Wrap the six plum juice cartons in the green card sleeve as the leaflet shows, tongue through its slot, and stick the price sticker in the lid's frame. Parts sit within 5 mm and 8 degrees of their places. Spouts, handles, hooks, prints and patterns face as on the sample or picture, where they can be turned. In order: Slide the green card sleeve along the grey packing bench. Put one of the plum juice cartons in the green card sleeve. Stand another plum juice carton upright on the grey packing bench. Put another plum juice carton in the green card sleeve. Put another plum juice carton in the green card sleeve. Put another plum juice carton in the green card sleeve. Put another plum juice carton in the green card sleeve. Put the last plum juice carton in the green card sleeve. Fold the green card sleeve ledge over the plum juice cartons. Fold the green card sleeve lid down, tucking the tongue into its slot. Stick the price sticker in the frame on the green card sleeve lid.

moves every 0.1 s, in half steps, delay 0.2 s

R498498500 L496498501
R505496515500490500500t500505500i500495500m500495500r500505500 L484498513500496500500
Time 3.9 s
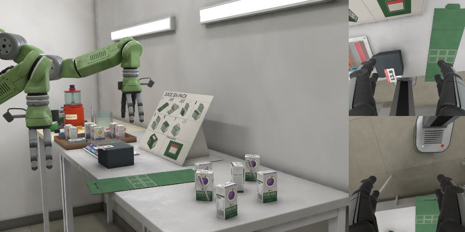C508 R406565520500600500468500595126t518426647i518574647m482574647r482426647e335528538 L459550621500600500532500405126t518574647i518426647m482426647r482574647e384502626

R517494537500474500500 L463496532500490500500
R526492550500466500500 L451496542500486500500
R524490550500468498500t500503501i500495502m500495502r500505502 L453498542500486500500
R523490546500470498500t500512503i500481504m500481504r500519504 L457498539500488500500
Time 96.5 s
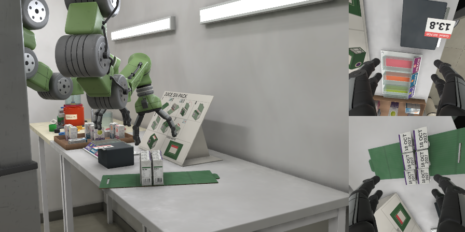C508 R485564591519598494402519503112t518436647i518564647m482564647r482436647e453520521 L437563660501600501412501453112t518564647i518436647m482436647r482564647e395518597

R610496479503494516500t500505500i500488500m500488500r500512500 L602482436503592495500t500495500i500511500m500510500r500489500
R608504479503494516500t500506500i500488500m500488500r500512500 L597482434501590496500t500494500i500512500m500511500r500488500
R606514480503494514500t500507500i500489497m500489497r500512496 L582486431502590498500t500493500i500511497m500511499r500488496e531480490
R603524482503494514500t500508500i500488492m500488492r500512491 L564492429504590497500t500492500i500511492m500511495r500488491e517482482
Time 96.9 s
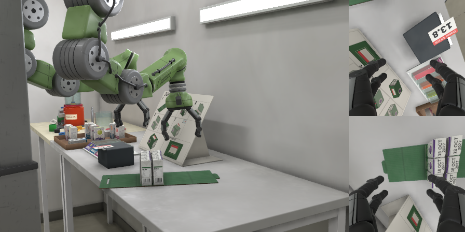C508 R505562587507600496400507499094t518443647i518554647m482554647r482447647e462517525 L457560649503600502401503511094t518557647i518447647m482446647r482552647e401516595

R590536483503494514500t500508500i500487486m500487486r500513485 L538496423504592497500t500492500i500513486m500512489r500488485
R575550486502496512500t500508497i500488487m500488487r500511488 L510502417506592497500t500492497i500512487m500512485r500489488
R549572491502496510500t500509493i500490491m500490491r500511492 L481508410506592497500t500491493i500511491m500511488r500490492
R523586493502496510500t500509489i500490496m500490496r500510497 L455512405506590499500t500491490i500510496m500510494r500490497
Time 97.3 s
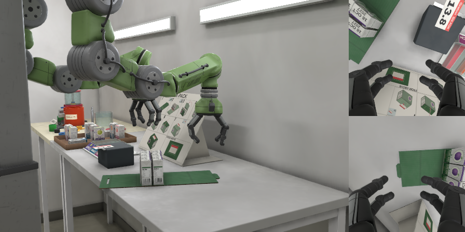C508 R527568584495600497400495495069t518452647i518537639m482537639r482464638e476514530 L471558634505600502429502571069t518548647i518463639m482461642r482536638e405512591

R504582497503496507500t500512487i500492499m500494499r500506499 L440516402508590498500t500489487i500506499m500510498r500494499
R496564501503498504500t500511491m500495500r500505500 L432518401508590498500t500489490i500505500m500505500r500495500
R494538501t500509495m500497500 L430520399506592499500t500491494i500505500m500505500r500495500e404512457
Rt500507498e498510500 L430520399506592499500t500494498m500504500e408524469
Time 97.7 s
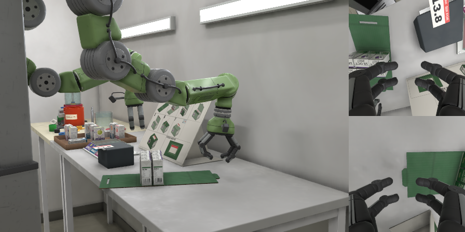C508 R535586582486599498401486491041t518467634i518524631m482525631r482476631e484516533 L463561611508600504498497600042t518533634i518476631m482475631r482524631e391514580

Rt500505499 L430520399506590501500t500495500i500503500
Rt500505500i500499500 L430520401508590500500t500495500
Rt500503500 L435528407508588500500t500497499i500501499m500501499r500499499
L443540417506584499500t500496499i500505498m500505498r500495498
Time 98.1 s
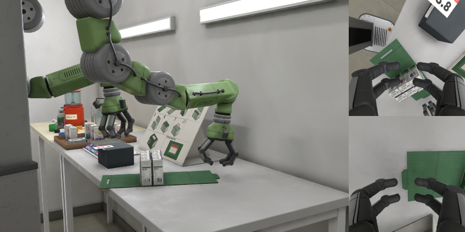C508 R534589582486599499401486491030t518476630i518522631m482522631r482478631e484518533 L448565590511599503560491579029t518525631i518480631m482480631r482520631e370517572

L460566442506576499500t500497500i500501500m500501500r500499500
L476590468506566499500t500497500i500504499m500504499r500496499
L489590486504550499500t500499501i500498501m500498501r500502501
L497572494504536499500
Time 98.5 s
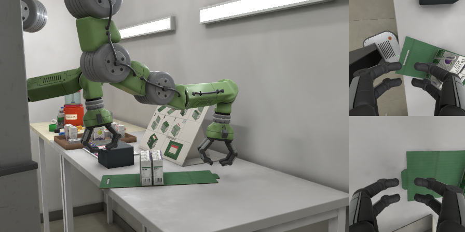C508 R534589582486599499401486491027t518478630i518522631m482522631r482478631e484518533 L438576575513599502594487530022t518520630i518482630m482482630r482518630e354516576

L500542498502518500500
hold
hold
L498500500
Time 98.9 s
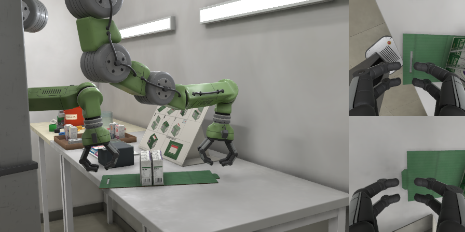C508 R534589583486599499401486491027t518478630i518522631m482522631r482478631e484518533 L438589574513599501599487509022t518520631i518481630m482481630r482519630e352520577

L498500500500500500500
hold
R498498500
R498498502
hold
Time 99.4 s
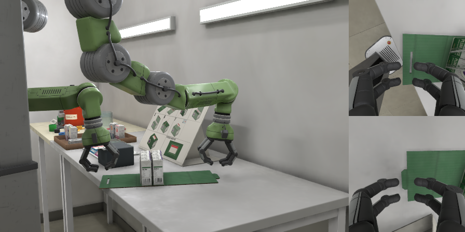C508 R534589582486599499401486491027t518478630i518522631m482522631r482478631e484518533 L438589574514599501599486509023t518520631i518481630m482481630r482519630e352520576

hold
hold
R498514498 L498514498
R498528498e500502502 L498528498e500522500
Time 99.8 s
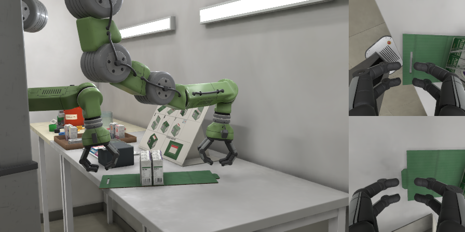C508 R534589583486599499401486491027t518478630i518522631m482522631r482478631e484518534 L438589574514599501599486509023t518520631i518481630m482481630r482519630e352520576

R496534499 L496534501
R498534498502500498500 L496534501
R498534498 L496534501
R495532497 L496532499
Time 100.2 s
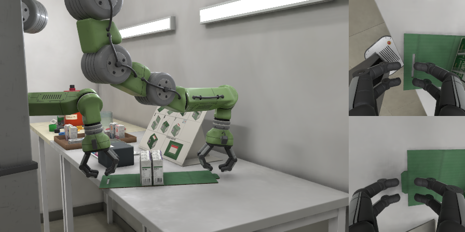C508 R534595583486599499401486491027t518478630i518522631m482522631r482478631e485519534 L437595574513599501599487509023t518520631i518481630m482481630r482519630e352523576

R493518497500500498500 L500520498500500500500
R491506498 L504508499
R487504498t500499501 L504502499
R485504497 L506502501
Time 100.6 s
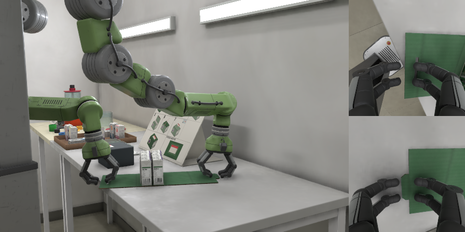C508 R533600583488599499401488491027t518479630i518522631m482522631r482479630e484521534 L437600574513599501599486509022t518519630i518481630m482481630r482519630e353525576

R487504496r500499501 L506502501
R487504496 L506500501r500502502
R485504497 L506500501t500503502r500503502
R483504497 L506500501
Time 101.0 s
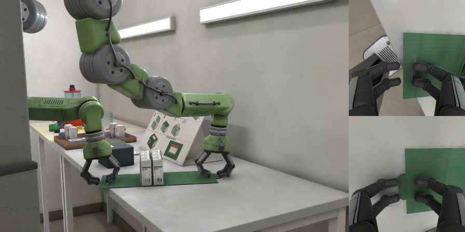C508 R532599583489599499401489491028t518477631i518522631m482522631r482477631e483522533 L438600574513599501599487509022t518518629i518480631m482481630r482518629e354525576

Rr500502500 Li500503499
R487502496t500503500 L504496501i500504499
R489490496r500503499 L504484501i500505499r500503502
R489476496499500504500t501504499r500504499 L504470501t500502502i500506498
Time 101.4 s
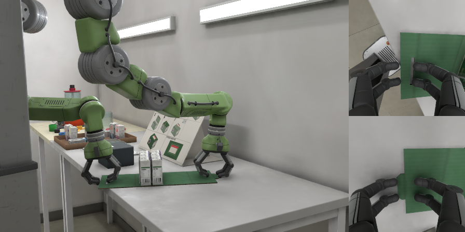C508 R530599583489599499401489491030t518475631i518522631m482522631r482475631e481522533 L439600574513599501599487509025t518519630i518477631m482480631r482518630e354525576

R489466498 L508462500t500499500r500500501
R487464496501500504500t500505498r500504499 L510460498i500506498m500504499r500499499
R483466497t500505498r500505499 L512460500502500498500t500499499i500507498
R479468496r500505498 L514460499i500507497m500505498
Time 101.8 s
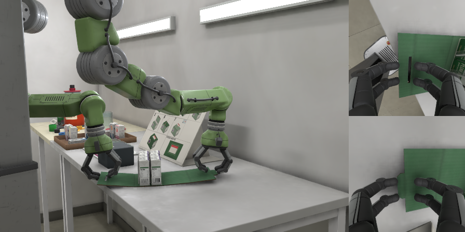C508 R529594583487599499401487491030t519476632i518522631m482522631r482476631e481521532 L439595574513599501599487509026t518520631i518478632m482478632r482521632e354524576

R475470497t500506497r500506498 L518460501i500508497m500506498
R473474497t500507497 L520464500i500509496
R477484496 L518474501m500507497
R483496497t500507497r500507498 L515484501i500510496m500507497
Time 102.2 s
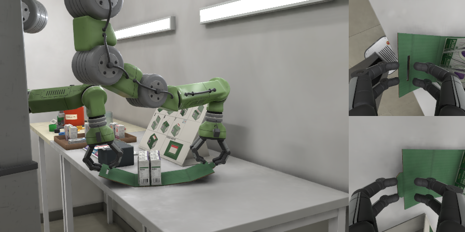C508 R527587582488599499401488491030t519476632i518522631m482522631r482476631e479520531 L441587574513599501599487509026t518520631i518477632m482477632r482520631e355523576

Rt499501499r500501499 L506494501i500503499m500503499
R498496498t499497501r500498500 L502494500i500497501m500498501
R498496498t500496502r500496501 Li500495502
R500496498 L495498497t500502500i500494502m500495501r500502500
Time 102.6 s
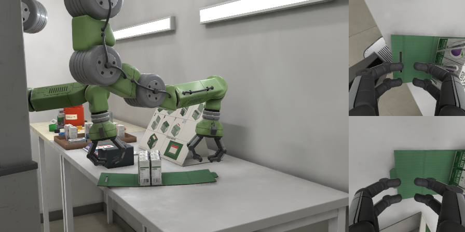C508 R525586582486599499401486491024t518482629i518522631m482522631r482481630e477520530 L444584575514599502599486509018t518520631i518486629m482483629r482520631e358523576

R512502500500500502500 L483506497501500494500
R525510501499500504500t500497500i500503500m500502500r500497500 L469516498500500488500
R531522502498500513500t500495500i500505500m500504500r500495500 L465530497502500479500i500498500m500499500
R527528501499500518500r500496500 L471534497503500473500
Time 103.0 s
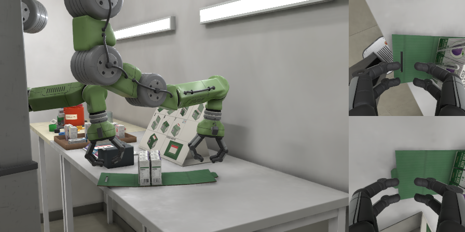C508 R527586582485599499402485491027t519478631i518522631m482522631r482478630e478519530 L442585575516599502598483509025t518521631i518480631m482479630r482521631e356522576

R515520501500502512500 L483524497500500480500
R504506499
R497498496500500500500 Le490548502
hold
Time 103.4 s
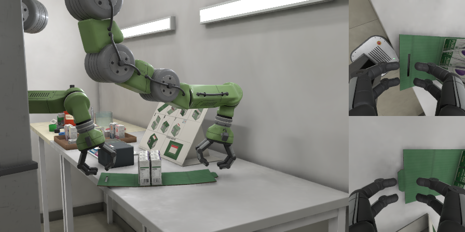C508 R531591583476597498403475492037t519474631i518526631m482526631r482474631e488517535 L437591574530595502595470509027t518522631i518478631m482478631r482522631e342521578

hold
hold
hold
L498500500
L498500502
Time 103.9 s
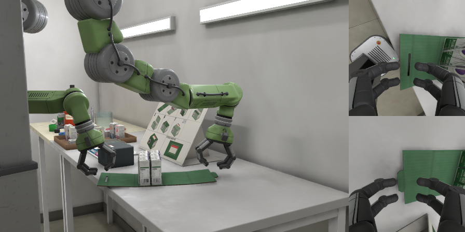C508 R531590582476597498403476492037t519473631i518526631m482526631r482474631e487517535 L437590574531595502595469509027t518522631i518478631m482478631r482522631e342521578

hold
Le494548501
hold
hold
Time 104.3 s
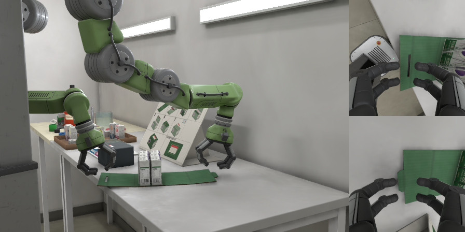C508 R531590583476597498403476492037t519473631i518526631m482526631r482474631e487517535 L437591575531595502595469509027t518522631i518478631m482478631r482522631e342521577

R502518500500500492500t500502500i500498500m500499500r500501500 L498518498500500510500t500498499i500502499m500502499r500498499
R502536500501500485500t500505499i500496499m500496499r500504499e491510498 L498538498499502518500t500495499i500506498m500506498r500494498e538532495
R502546498501500484500t500504500i500498500m500498500r500502500e489500498 L502544498498502523500t500498499i500502499m500502499r500498499e549542493
R502540498503500483500t500501499i500498499m500498499r500502499 L502542498498500523500t500496499i500505498m500505498r500495498e549538493
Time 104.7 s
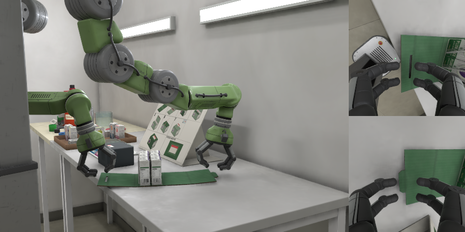C508 R531593583479598498403479492036t519474631i518526631m482526631r482474631e487517535 L437593575526597502596474509026t518521630i518479630m482479630r482521630e343521577

R497526496t500503499i500494498m500494498r500506498 L504524499499500516500t500501500i500499501m500499501r500501501
R491508496t500498500i500499500m500499500r500501500 L506508501t500501501
R487502496t500501500i500495499m500495499r500505499 L510500500t500503502i500497503
R485502499t500505499i500492497m500491497r500508497 L510502500r500502502
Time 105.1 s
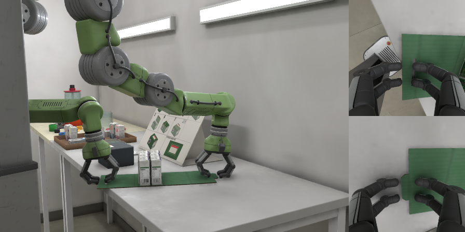C508 R532600582488599499401488491027t519478629i518522629m482521629r482479629e483519533 L437600575513599501599487508019t518517629i518483629m482483629r482517629e352528576

R489502498i500491496r500510496 L508502500t500502502m500499501r500502502
R491498498t500502500i500498500m500498500r500505499 L506498501t500502502i500499503r500503502
R489486498t500500501i500504502m500504502r500502500 L506488499500500498500m500501500
R485474499499500504500t500499500i500506503m500506502r500501500 L504474499i500501502m500503500
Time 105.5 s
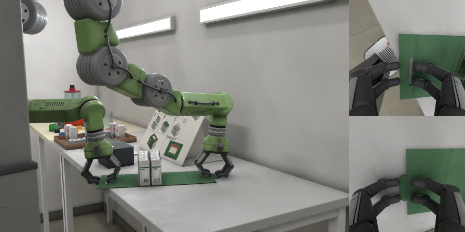C508 R531600582489599499401489491019t519479629i518514626m482514627r482480629e482520533 L439600575512599501599488508024t518519631i518479630m482479631r482518630e354529576

R483466497t500499500i500505502m500505502r500501500 L506464499499500496500t500499499i500503500m500504499r500500499
R485464497m500504501r500501499 L508460500i500504499m500505498r500499499
R483466497i500502501 L510460500i500505498
R481466498t500501500i500502501 L514462499i500506498m500506497
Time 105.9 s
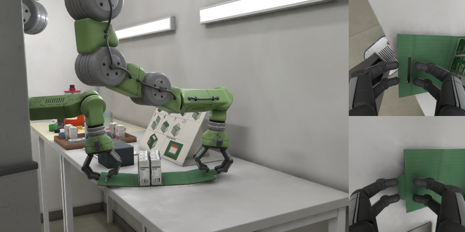C508 R530595582487599499401487492026t519477630i518519629m482519629r482477631e481519532 L439596575513599501599487508028t518520632i518477633m482477632r482521631e354528576

R479470498r500502500 L516464501i500506498m500507497
R479472498t500502499r500504499 L521464502502500498500i500507498m500507497
R483482497t500505498i500497499m500498499r500507498 L516474501i500507497m500508497
R487492496t500507497i500494497m500495498r500510496 L512484500i500508497
